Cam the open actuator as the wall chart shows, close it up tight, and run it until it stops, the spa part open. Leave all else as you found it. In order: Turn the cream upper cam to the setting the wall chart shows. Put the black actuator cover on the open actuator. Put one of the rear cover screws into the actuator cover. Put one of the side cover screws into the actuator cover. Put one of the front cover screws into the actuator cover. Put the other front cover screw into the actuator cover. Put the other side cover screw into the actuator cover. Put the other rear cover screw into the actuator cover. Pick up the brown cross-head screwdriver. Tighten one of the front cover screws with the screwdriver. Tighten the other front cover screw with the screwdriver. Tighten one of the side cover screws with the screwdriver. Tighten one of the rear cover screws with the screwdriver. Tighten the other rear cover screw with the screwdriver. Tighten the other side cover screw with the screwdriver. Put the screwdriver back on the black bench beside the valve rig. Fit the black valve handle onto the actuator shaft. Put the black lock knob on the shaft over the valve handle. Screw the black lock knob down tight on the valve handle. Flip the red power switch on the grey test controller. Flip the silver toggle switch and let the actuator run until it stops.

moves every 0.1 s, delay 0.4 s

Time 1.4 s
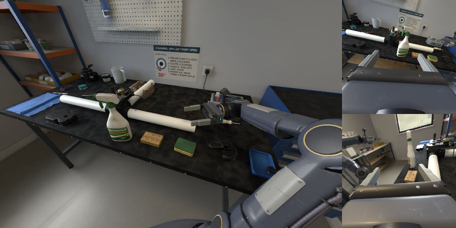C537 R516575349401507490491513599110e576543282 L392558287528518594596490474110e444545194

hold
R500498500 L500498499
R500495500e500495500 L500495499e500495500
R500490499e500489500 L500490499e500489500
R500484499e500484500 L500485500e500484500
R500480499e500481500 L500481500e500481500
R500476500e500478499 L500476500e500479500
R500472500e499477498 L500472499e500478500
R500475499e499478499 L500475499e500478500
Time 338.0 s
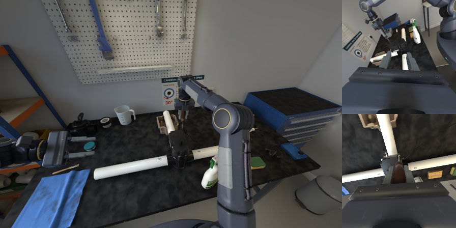C537 R517615393499600501600501507027e544556318 L425591323589530533516548414042e403542237

R501508498499563500500
R501508498499562501500
R501508497499564501500
R501508498499563500500
R501508498498564500500e485501499
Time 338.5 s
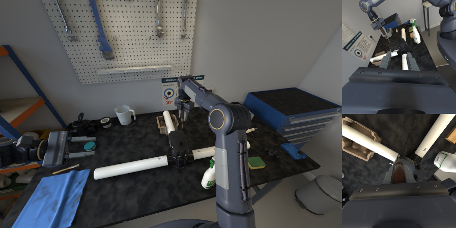C537 R517615393500600502563501422027e541554317 L425591323589530533516548414042e403542238

R501508498498562501500e485501500
R501508497499562501500
R501508497499563500500
R501508498498562500500
R501508498498564501500
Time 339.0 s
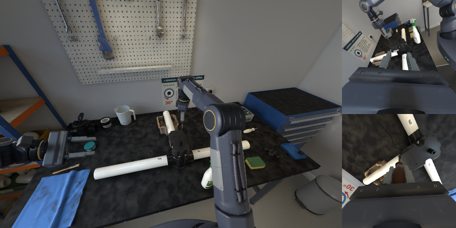C537 R518616393500600501449501414027e534553316 L425591323589530533516548414042e403542238

R501508498498562500500
R501508498499563500500
R501508498499562500500
R501508498499563500500
R501508498498563500500e484506501
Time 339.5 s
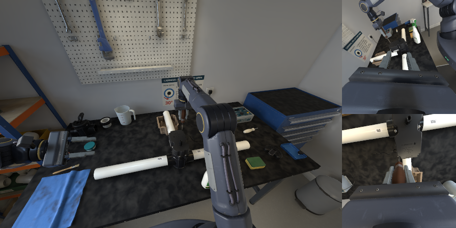C537 R518616393500600501400500496027e530553315 L425591323589530533516548414042e403542238

R501508498498563501500e484506501
R501508498499564500500
R501508497499564500500
R501508497498563500500
R501508498498563501500
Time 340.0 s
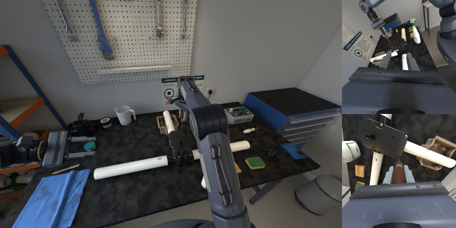C537 R517616393500600501460499592027e522555314 L425591323589530533516548414042e403542238

R501508498498563501500
R501508498498563500500
R501508498498560500500
R501508498498539500500
hold
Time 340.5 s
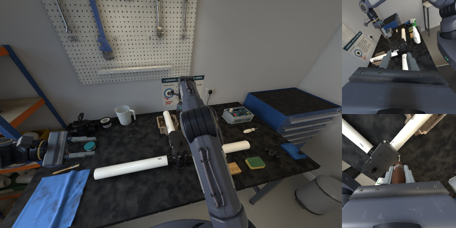C537 R517616393499600501564499577027e517556314 L425591323589530533516548414042e403542238

R501508497
R501508497498502501500
hold
hold
R501502499498500500500
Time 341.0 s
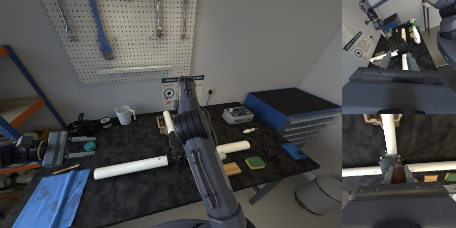C537 R517616393500600502598500521027e514558314 L425591323589530533516548414042e403542238

R501496500498496500500
R501495500499475500500e504502503
R501495498500453501500e507498501
R501497497500441501500
R501499499500440500500
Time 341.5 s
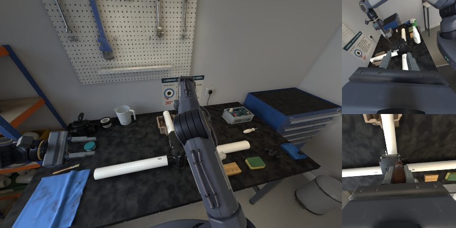C537 R517616393500600501598500520027e514558314 L425591323589530533516548414042e403542238

R501500500500440500500
R501499499500439500500
R502499498500440500500
R501499498500440501500
R501499499500440501500
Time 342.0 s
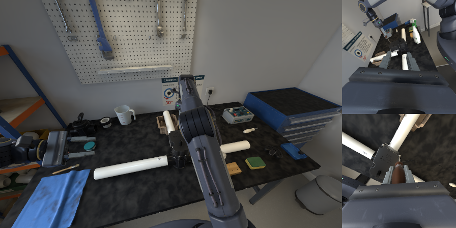C537 R517614393500600499556501583027e518557314 L425591323589530533516548414042e403542237

R501500500500439500500
R501499499500438500500e507499501
R501499499500438500500
R501499499500439500500
R501500499500439500500
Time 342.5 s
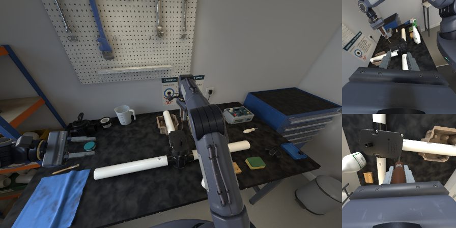C537 R517614392500600499452501588027e524555315 L425591323589530533516548414042e403542237

R501499499500439500500
R501499499500440500500
R501500499500440500500
R501500499500439501500
R501499499500439501500
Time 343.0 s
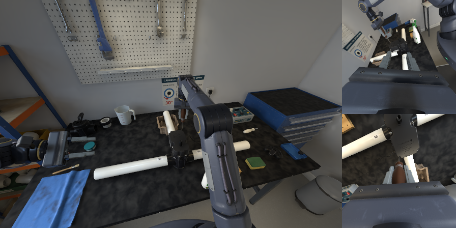C537 R518615393501600499400501495027e529554315 L425591323589530533516548414042e403542237

R501499499500440500500e507501502
R500499499501439500500
R500499499501440500500
R501499499500438500500
R501499499500440500500
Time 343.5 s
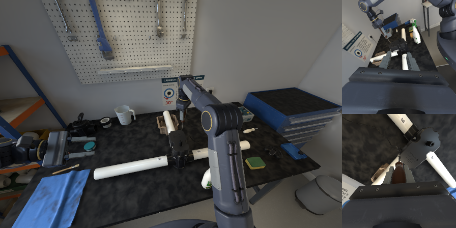C537 R518615393500600500470500405027e536554316 L425591323589530533516548414042e403542237

R500499499500439500500
R500499499500439500500
R500499499500439500500
R501499499500444500500
R501499498500464501500
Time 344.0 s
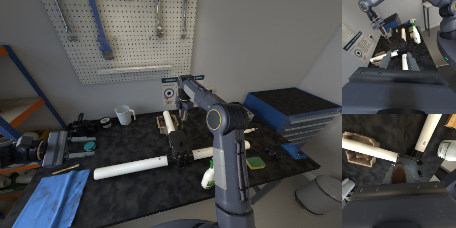C537 R517615393500600500563500422027e540555317 L425591323589530533516548414042e403542237

R501499498500486501500
hold
hold
R501504500
R501509500500505499500
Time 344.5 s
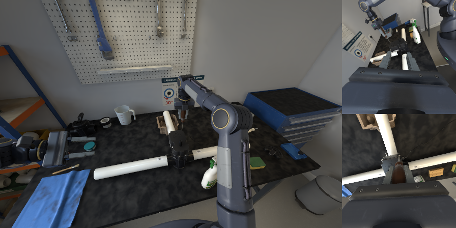C537 R517615393499600500600501509027e544556318 L425591323589530533516548414042e403542237

R501509500500525499500e492500499
R501508499500547500500
R501509499500559500500
R501509499499563500500
R501509499499562500500
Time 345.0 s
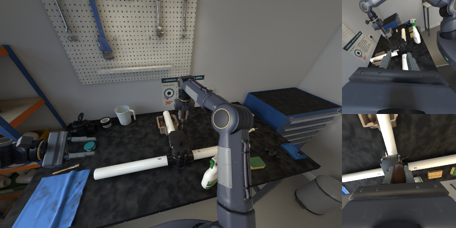C537 R517616393500600500600500503027e543556318 L425591323589530533516548414042e403542238

R501509498499563500500
R501509498499563500500
R501509498499563500500
R501509498499564500500
R501509498499562500500
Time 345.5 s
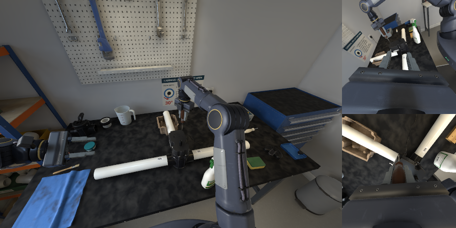C537 R518616393500600501554501416027e539554317 L425591323589530533516548414042e402543238

R501509498499563501500e486501499
R501509498499562501500
R501509498499562500500
R500509498499562500500
R501509498499562501500
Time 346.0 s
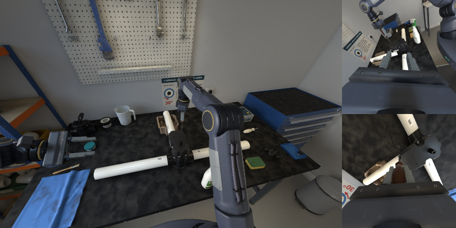C537 R518616393501600501458501409027e535554316 L425591323589530533516548414042e403542238

R501509498499564501500
R501509498499563501500
R500509498498564500500
R500509499498562500500e484506501
R501509498499563500500e483505500
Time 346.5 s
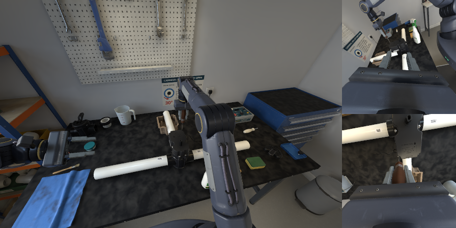C537 R518616393500600501400500496027e529554315 L425591323589530533516548414042e403542238

R501509498499563501500e485505499
R501509498499563501500
R501509498499563500500
R500509498499563500500
R501509498499563500500
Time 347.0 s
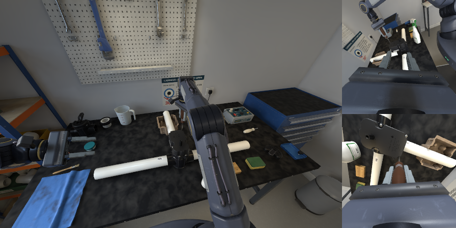C537 R518616393500600501461499592027e521555314 L425591323589530533516548414042e403542238

R501509499498564500500
R501509499498562501500
R501509498499559500500
R501509498499540500500
hold
